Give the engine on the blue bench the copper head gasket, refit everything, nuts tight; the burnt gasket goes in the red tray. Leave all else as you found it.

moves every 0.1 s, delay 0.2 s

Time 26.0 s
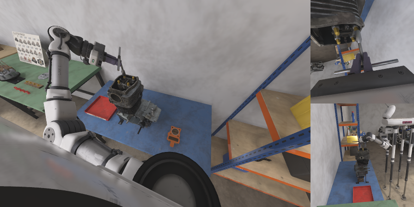C550 R456571372581554523483483597009e427585283 E521550

R500500502
R500500496
R499500501499500500500
R498499510495500499500
R498500513492500499500e507485514
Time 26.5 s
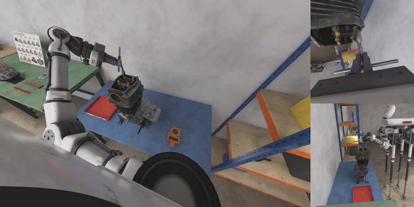C550 R456571372581554524483482597009e427585284 E521550

R499500510492500499500
R499500506493499499500
R500501502495499500500
R500501500497499500500
R500501500
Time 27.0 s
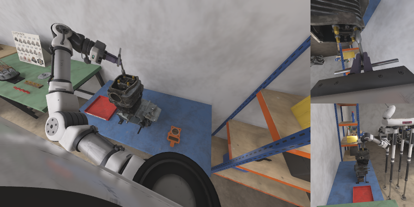C550 R456571376582555515483499599009e430579290 E521550

R499502500
R499503500
hold
hold
hold
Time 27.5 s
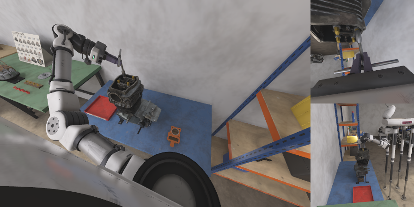C550 R456572376582555514483501598009e430580290 E521550

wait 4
R499502500501500500500
R499505499501500500519
R499504500
hold
hold
R500500500
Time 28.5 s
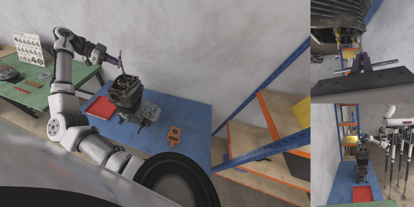C550 R456574375583555514483500598009e430581290 E521550

hold
R499499500
R490494498
R482488496500500502500
R479483493498500514500e501465500
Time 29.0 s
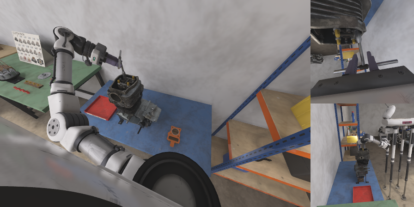C550 R455573375582555515483500598028e430580290 E521550

R483481491496500528500e502441493
R492484488494500539500e505428486
R500490487493500546472e510433486
R503494488492500548500e515444491
R502498490493500545500e515463499
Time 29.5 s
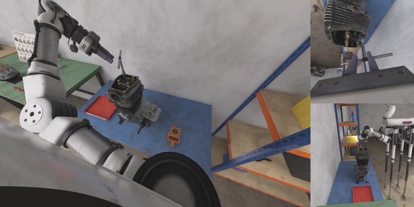C550 R447565371550586509483500599028e432551286 E521550

R501507494496500528500e508484500
R501515498499500511500e499499496
R499513500
hold
hold
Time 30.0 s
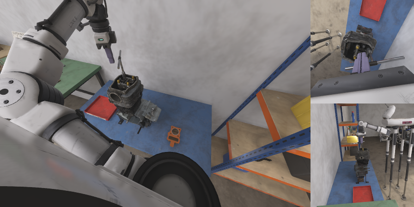C550 R448569367499600501483499599000e435543284 E521550

hold
hold
hold
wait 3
R510500494499502500500
R522500490499505500500
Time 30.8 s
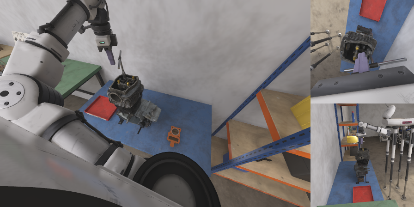C550 R448569367500600501483499599000e435543284 E521550

R535500499500508499500
R541500513500511499500e513497520
R533500532500513500500e522497533
R515500543500513500500e527500539
R490500542500513500500e524504534
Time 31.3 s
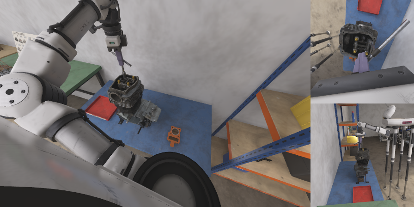C550 R463569369500600500497500600000e440542292 E521550

R469500533500513500500e518504524
R457500512500513500500e503503505
R455500490500513500500e488501487
R466500470501513500500
R485500457501513500500
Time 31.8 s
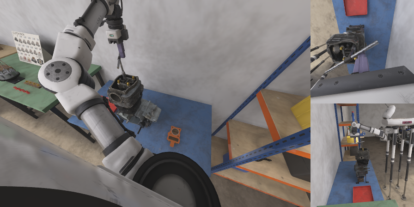C550 R452569383500600499522501598000e445544300 E521550

R509500457500513501500
R530499467499513501500e486501476
R543500488499513500500e500498498
R545500510499513500500e513497520
R533500531499513499500e522499534
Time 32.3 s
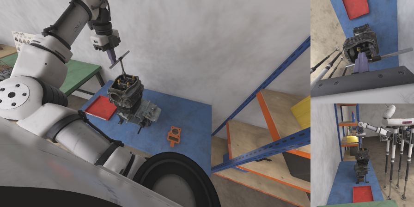C550 R454569365500600500545500589000e435545286 E521550

R513500543500513499500e527500539
R489500542500513500500e525501532
R469500533500513500500e519501522
R457500512501513500500
R455500489501513500500
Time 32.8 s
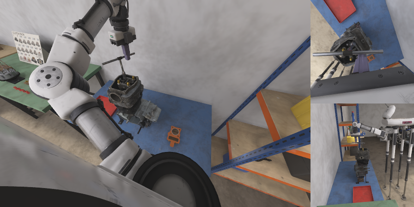C550 R461569383500600499565500576000e447545303 E521550

R467499468501513501500
R486499456500513501500e470500459
R512500458500513500500e478491459
R532500468500513500500e488490472
R543500489499513500500e501494498
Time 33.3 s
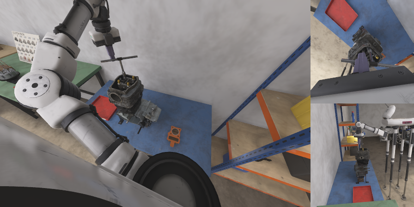C550 R447569371500600500582500558000e436544287 E521550

R544500511499513500500e513497520
R532500532499513499500e523499535
R513500544500513499500e527501538
R488500542500513500500
R468500532500513500500
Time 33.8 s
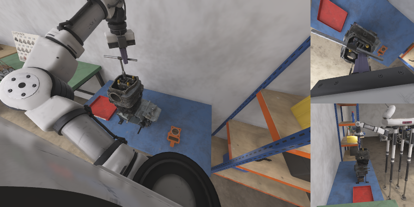C550 R465568374501600500593500536000e443543297 E521550

R456500510500513500500
R455501488501513500500
R467500467501513501500e472501466
R488499456500513501500e470499458
R513499458500513501500e476500464
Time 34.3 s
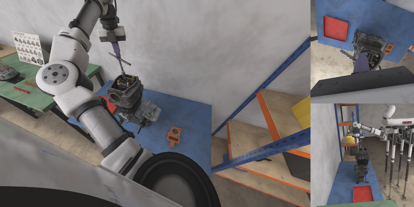C550 R447569380501600500599499512000e441545296 E521550

R532500469500513500500e486502478
R543501491499513500500e501501501
R544500513499513499500e514499522
R532499533499513499500e524498535
R513500543500512500500e528499538
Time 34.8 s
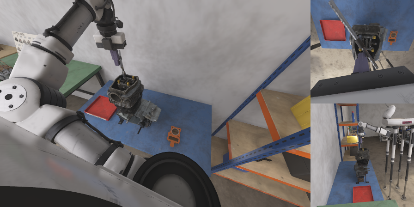C550 R460569367500600500599500487000e437545290 E521550

R497500538500510500500
R488500526500507500500
R490500512501504500500
hold
hold
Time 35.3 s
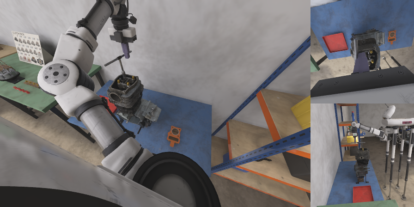C550 R462568384501600499595499469000e447545303 E521550

hold
R505495496
R509489490500500500528
R502483487
R491482487
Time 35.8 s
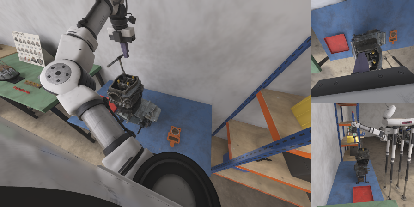C550 R463567383500600500595500469000e447544302 E521550

R481494487e490496486
R476508487
R483518491
R494522497
R500515500
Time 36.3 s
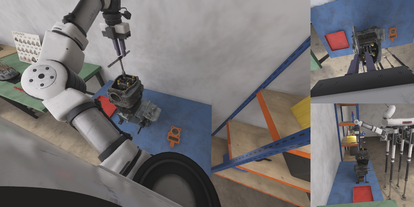C550 R456565376500600500595500469028e441544295 E521550

hold
hold
R500500500500500500472
hold
R500500500
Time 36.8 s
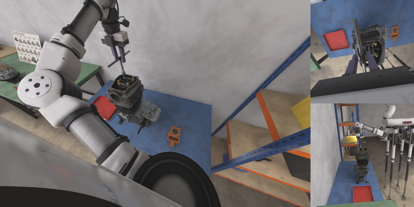C550 R456570375500600500595500469028e440547295 E521550

hold
hold
hold
hold
hold
hold
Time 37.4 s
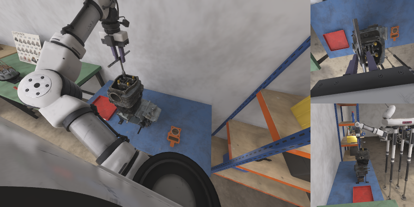C550 R455570375500600500595500469014e440547295 E521550

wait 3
R500497500
R500492500
R500485500
R501481498500499501500e507486500
R505483489502493500500
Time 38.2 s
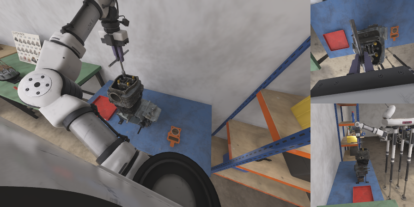C550 R455567375500600500595500469013e441545295 E521550

R509486478505486499500
R512492469507481498500
R514497466508479499500
R515500465508478499500e482497460
R514502466507479499500e486496462
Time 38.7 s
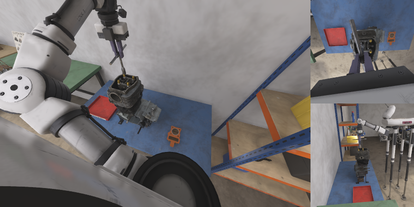C550 R460561365500600508600501490013e434542283 E521550

R509507475505485500500e490500473
R505511487502492500500e493504486
R502509496e496504495
Re498502498
hold
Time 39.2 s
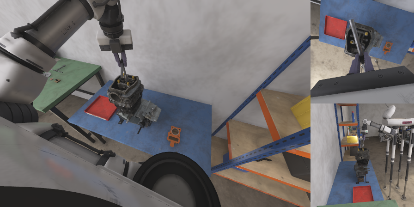C550 R465564353497599517598500517013e429542270 E521550

hold
R500503500501500500500
R500506499
R500505497
R500502497
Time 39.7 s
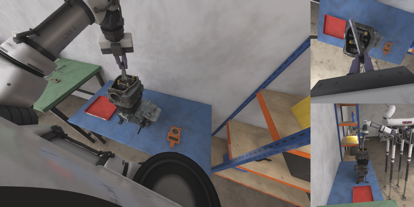C550 R465566353497598517598500518013e429543270 E521550

R499501503
R499501508
R500500502
R501501494
R500501498
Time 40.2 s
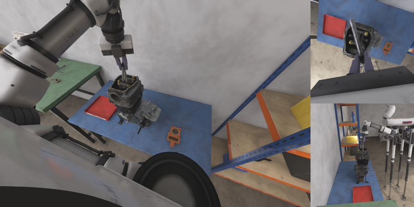C550 R465567354497599517598500517013e429544271 E521550

R499500506
R500500502e501497500
R501501494
R500500500499500500500
R498499510495500499500
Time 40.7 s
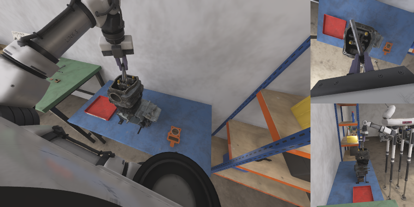C550 R465567353496598518598500518013e428544269 E521550

R498499514492500498500
R499500510491500499500
R500500504492500499500
R500500500494500499500
R500500499
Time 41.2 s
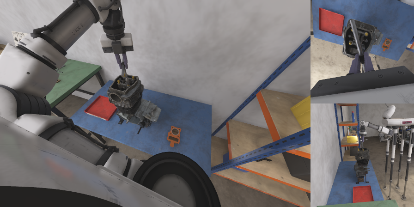C550 R464567357499600504598500518013e432543279 E521550

R500501499
R500501498498500500500
hold
hold
R501504498498501500500
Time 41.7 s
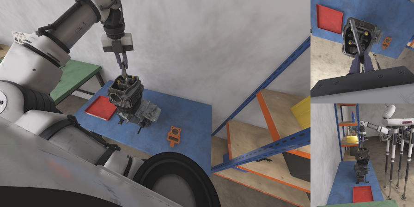C550 R464568357500600501598500518013e433543280 E521550

R501509498498501500515
R501507498e499502499
Re501498499
hold
hold
